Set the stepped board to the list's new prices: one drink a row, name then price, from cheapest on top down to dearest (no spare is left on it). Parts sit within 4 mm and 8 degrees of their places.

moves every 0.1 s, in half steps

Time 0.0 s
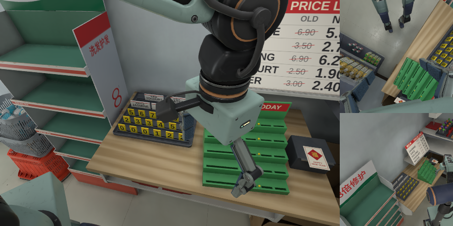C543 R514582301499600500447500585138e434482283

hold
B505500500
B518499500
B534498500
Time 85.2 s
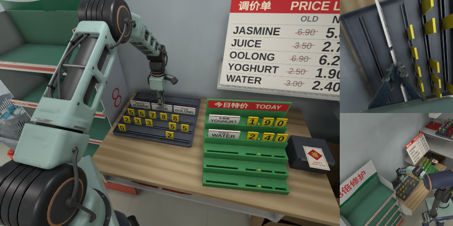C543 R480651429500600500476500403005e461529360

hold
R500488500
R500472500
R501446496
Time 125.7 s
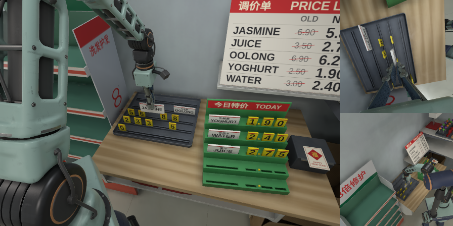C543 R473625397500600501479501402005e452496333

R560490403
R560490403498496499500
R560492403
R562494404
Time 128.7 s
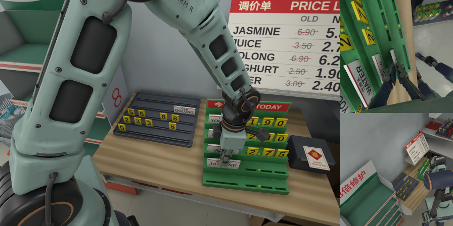C543 R537639337500600500486500401005e487500316

R500512500
R500512500
R500508500
hold
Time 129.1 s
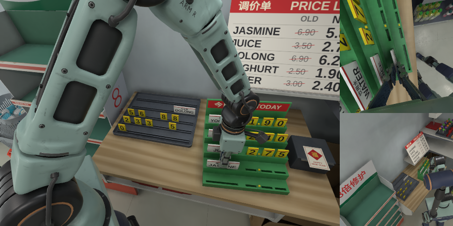C543 R537642337500600500486500401005e488501317

R500500500
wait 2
R500500500500500500510
R500500500500500500509
hold
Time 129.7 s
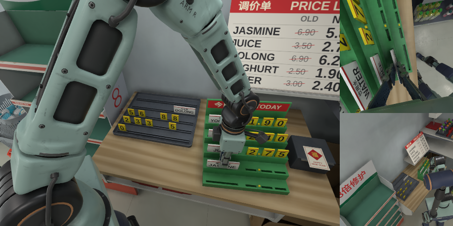C543 R537642337500600500486500401012e488501317

hold
hold
hold
R500486500
R499470502
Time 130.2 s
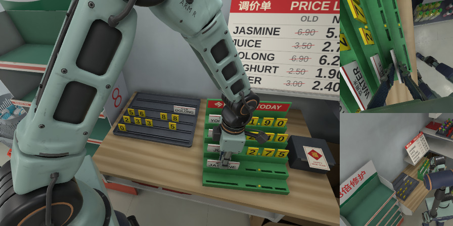C543 R537641337500600500486500401015e487501317

R492444504
R484426509500502500500
R467424523
R449440538499502502500
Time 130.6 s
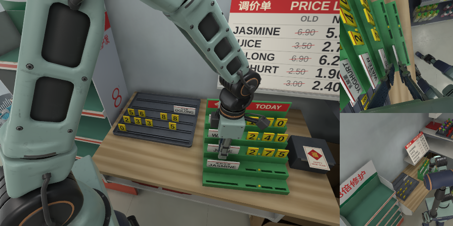C543 R533626340501600501485501401015e478493312

R432466553499504502500
R421492565499504502500
R423512576500504500500
R430522583500504500511e475510543
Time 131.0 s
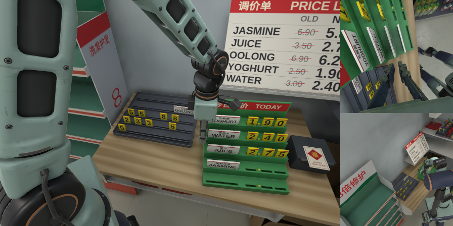C543 R518623354501600500482500402015e469491315

R438526586501504503500
R441528588501504503500
R446534589502504501500
R449536591502504501500
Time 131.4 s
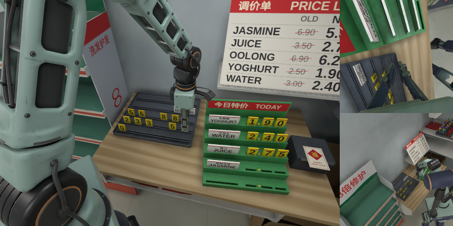C543 R505629373500600500479500402015e466495326

R452538591502504501500
R456540581501504498500e482538561
R462540566501504498500e482536553
R472536551e492530540
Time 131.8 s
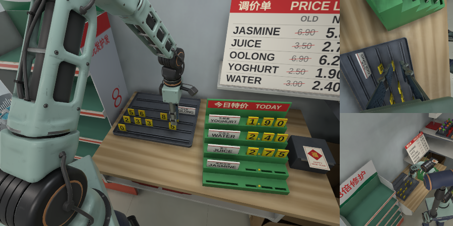C543 R495638390500600499476499403026e463504340

R487526530e498520523
R494516513502500501500e502510511
R497508505e502504504
R500504500
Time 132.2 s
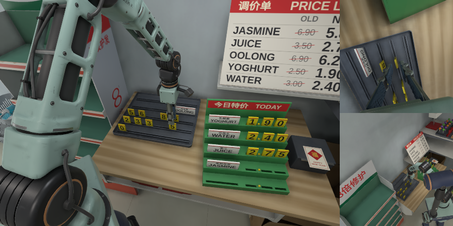C543 R493642394500600500476500403026e463507344

R500504500
hold
R500502500
hold
hold
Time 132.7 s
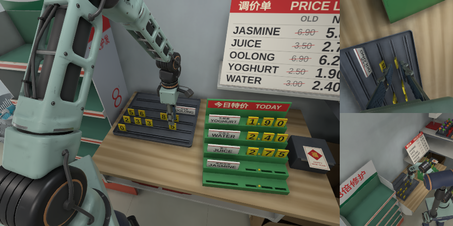C543 R493643394500600500476500403026e463508344

hold
R500508500
R500518500
R500528500
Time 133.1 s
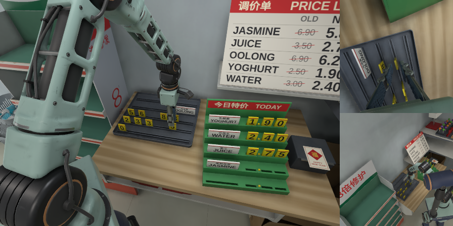C543 R493646394500600500476500403026e463509345

R500532500
R500526500
R500514500502500501474
R500506500
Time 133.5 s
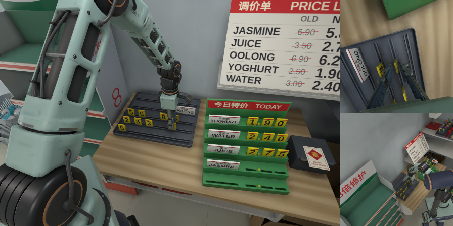C543 R493650394500600500476500403021e465511347

R501504498
hold
R500502500
hold
hold
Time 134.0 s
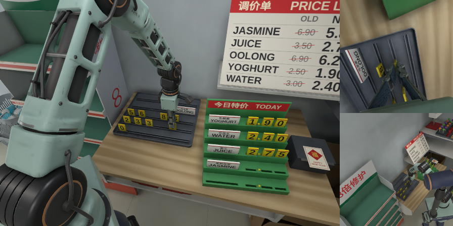C543 R493651394500600500476500403005e466512347

R500488500
R501470498
R504442491
R510420482498500499500
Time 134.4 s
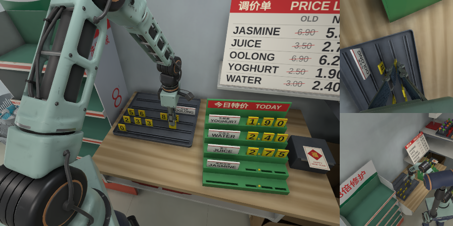C543 R494644394500600501476500403005e464507343

R523412463498498499500e484448445
R537418443e492450438
R546432427500498500500
R553448417499496502500
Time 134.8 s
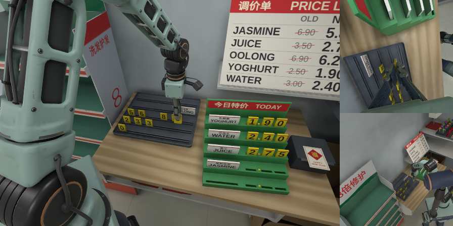C543 R501626382500600501477501403005e463496329

R556460415497496501500
R560466413
R565472414498496499500
R573478416
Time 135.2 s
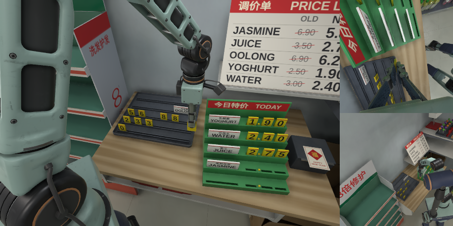C543 R514618363500600501480501402005e466491317

R581488422497496501500e523498477
R585494430498496499500e530506489
R592504435498496499500e541512494
R597512441e553520498
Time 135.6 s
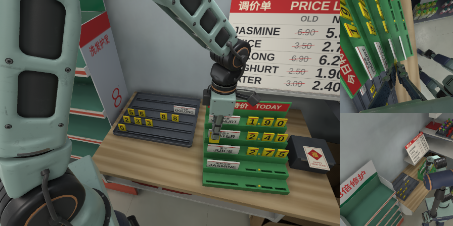C543 R532617347500600500483500401005e473492313

R598520446500498500500e559528502
R598528454498496499500
R591542461499496497500
R580556468
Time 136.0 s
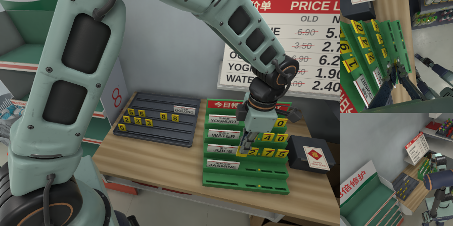C543 R553623337499600499485499401005e488500314

R555560480
R534558490501498498500
R516542499
R505522503
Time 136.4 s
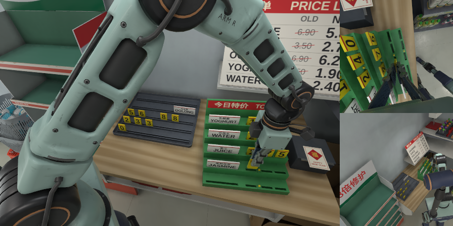C543 R562635334499600500487500401005e498508315

R499510502
R499506502
R500504500
R500502500
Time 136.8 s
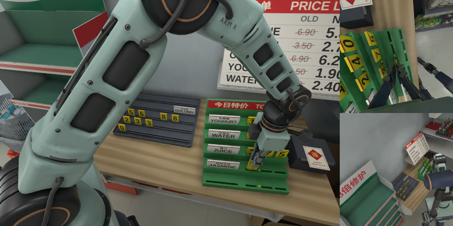C543 R562637334500600500486500401005e498509315

hold
hold
R500502500
R500506500
R500510500
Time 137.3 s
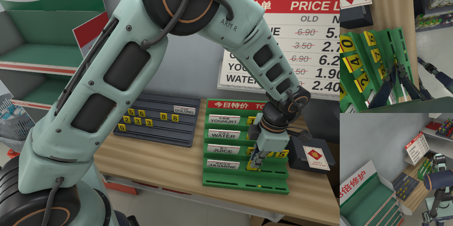C543 R562638334500600500486500401005e499509315

R500512500
R500512500
R500512500
R500510500
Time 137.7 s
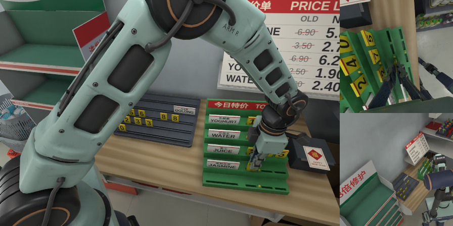C543 R562640334500600500486500401005e500510316

R500510500
R500508500
hold
hold
R500502500500500500510
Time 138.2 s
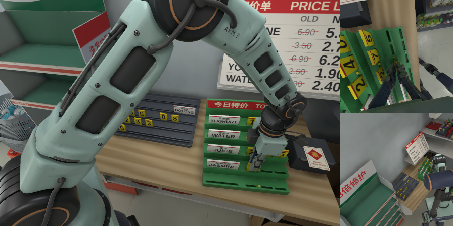C543 R562642334500600500486500401005e501511316

R500500500500500500509
hold
hold
hold
hold
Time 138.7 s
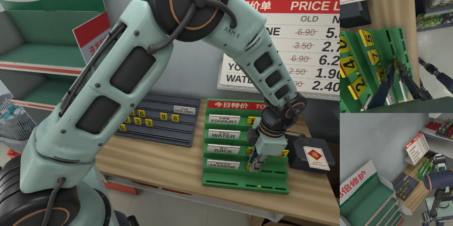C543 R562642334500600500486500401015e501511316

R500488500
R499472502
R489448505e470472498
R479432510500502500500e455460498
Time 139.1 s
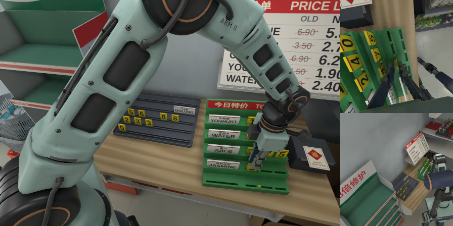C543 R561636334500600500486500401015e497508315

R463422518
R443426526
R427438535500502500500
R418452541499504502511
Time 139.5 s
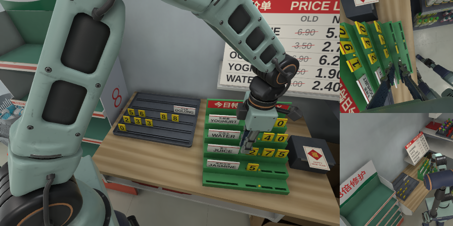C543 R552621339500600501485501401015e484497313

R414466547499504502500
R414480554
R418494562499502502500
R422504570499504502500
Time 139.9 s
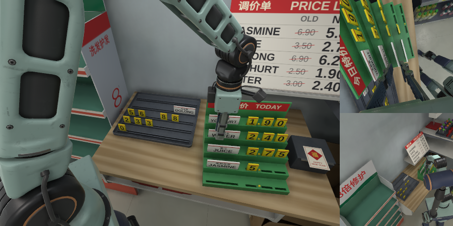C543 R531615352501600500482500402026e472491313

R429514577e474504533
R435522579502504501500e480512542
R442530584
R448534586502502501500
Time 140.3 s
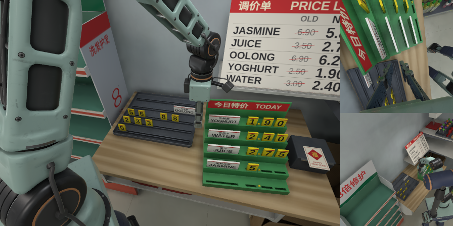C543 R516619369501600500480500402026e467493322

R452538586502504501500
R454540585
R455542586502502501500
R457544587502502501500
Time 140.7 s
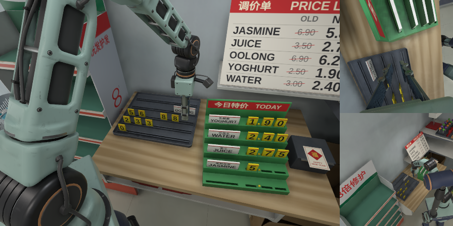C543 R506628388500600500478500403026e466501334

R460546582500504500500e487546561
R463544574e486546556
R469542559503502499500e491540545
R479538544
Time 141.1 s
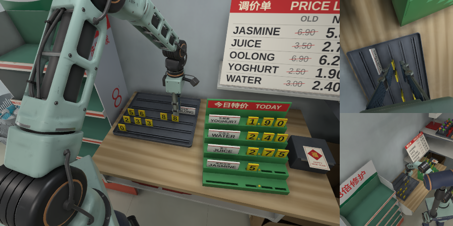C543 R498638404500600499475499403026e464511347

R489526526
R495516511
R498508503
R500506500
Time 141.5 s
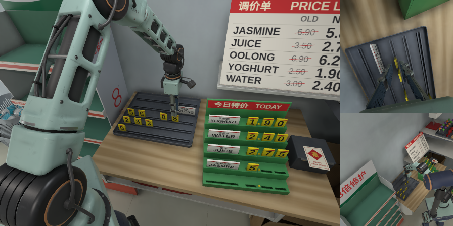C543 R497642408500600500475500403026e464514350

hold
R501502498
hold
hold
R500508500
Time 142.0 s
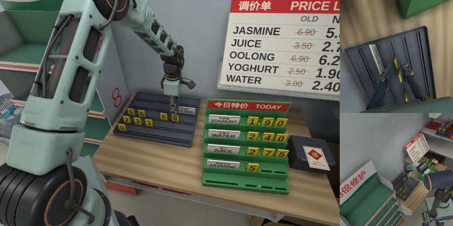C543 R497643408500600500475500403026e464514350

R500518500
R500530500
R499534502
R500528500
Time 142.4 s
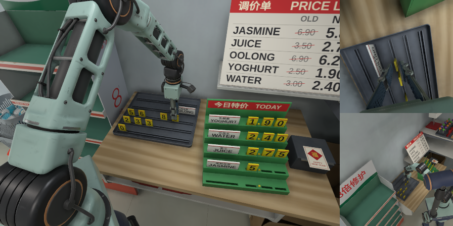C543 R497649408500600500475500403026e465518352

R500514500500498500474
R500506500
R500504500
hold
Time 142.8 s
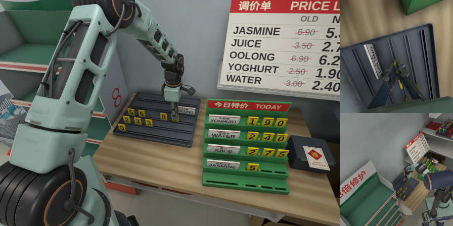C543 R497651408500600500476500403005e466519353

hold
hold
R500488500
R501470498
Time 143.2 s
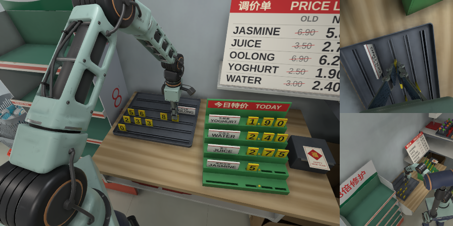C543 R497650408500600500476500403005e466518352

R503442492
R509418484
R517406468e490444452
R527410451e492444445
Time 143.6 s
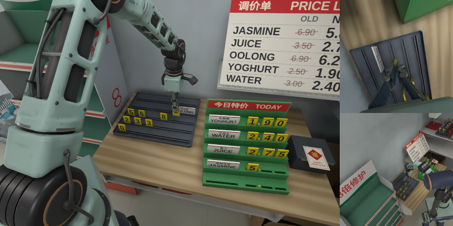C543 R499634404501600501476501403005e464508344

R536418435499498502500e499446438
R545430421497496501500
R548442417
R550450413497498501500
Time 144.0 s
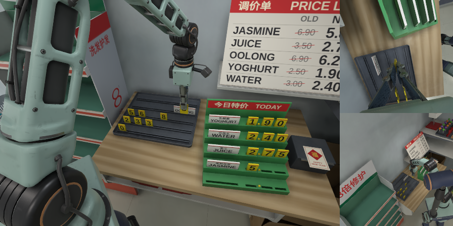C543 R507618388500600501478501402005e464497330

R557458411498496499500
R560464413
R566472415
R574482415499498502500
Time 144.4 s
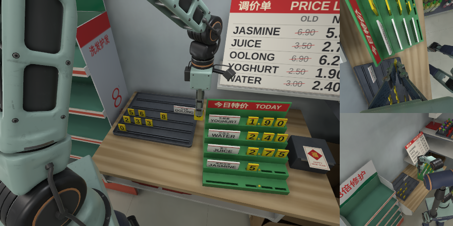C543 R520610369500600501480501402005e466491318

R580492419499496502500e525500481
R584500424498496499500
R587510431
R590518433498498499500
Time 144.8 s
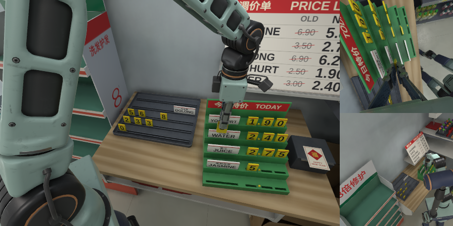C543 R538609352500600500482500402005e474493315

R592526437500496500500
R591530442
R589536445499498497500
R589542449499498497500
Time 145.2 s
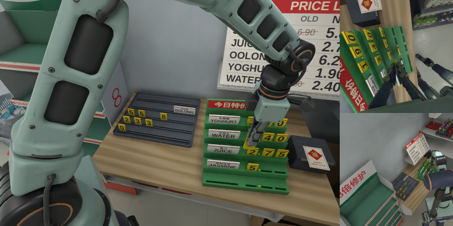C543 R559616339499600500484500401005e489500314

R580556458499498497500e563550504
R569568467e560554508
R546570486501498498500e549548507
R527564497
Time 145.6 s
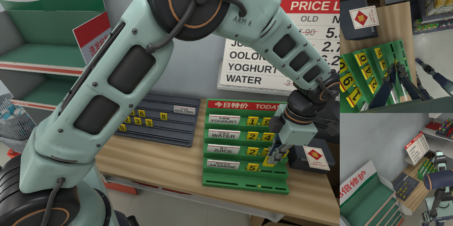C543 R573630331498600500486500401005e502512315

R512544504
R504522505
R501508503
R499506502
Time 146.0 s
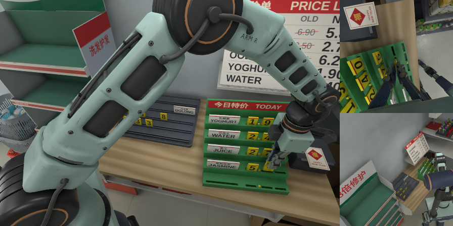C543 R575636332500600500486500401005e505516316

hold
R500502500
R500502500
hold
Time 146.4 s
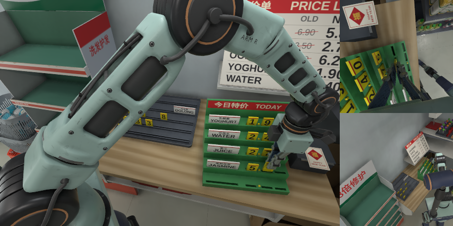C543 R575637332500600500486500401005e505516316

hold
hold
R500502500
R502506501
R502510501
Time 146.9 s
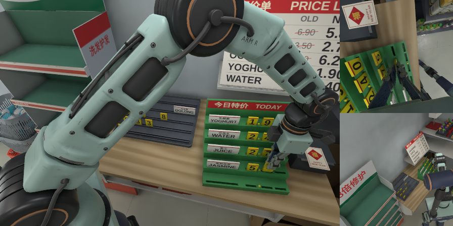C543 R575638332499600500486500401005e506516316

R502510501
R500510500
R500510500
R500512500
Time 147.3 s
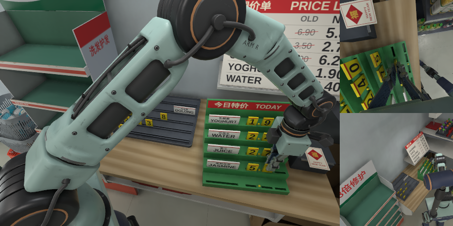C543 R575640332500600500486500401005e507518316

R499512502
R499508502
R500504500
hold
hold
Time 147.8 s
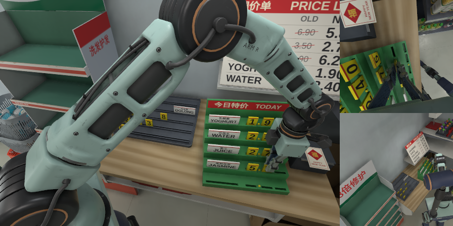C543 R575642332499600500486500401005e507518316

R500502500501500498510
R500500500501500498509
hold
hold
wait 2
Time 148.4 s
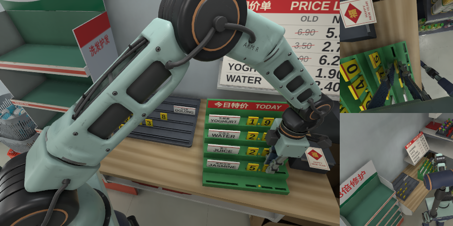C543 R575642332500600501486501401015e507518316

R500486500
R494470501
R482446505
R467430509
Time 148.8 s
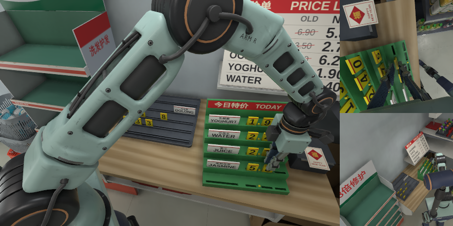C543 R573635333500600501486501401015e504514315

R441430518497502501500
R418444523e428442506
R402464529499502502500e425446506
R396480530501502503511e431454501
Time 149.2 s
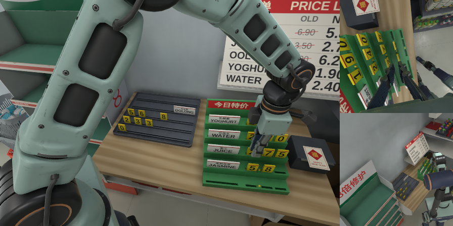C543 R557623338501600500485500401015e489501315

R392490532501502503500
R395494532499502502500
R393496535499502502500
R394498536499502502500
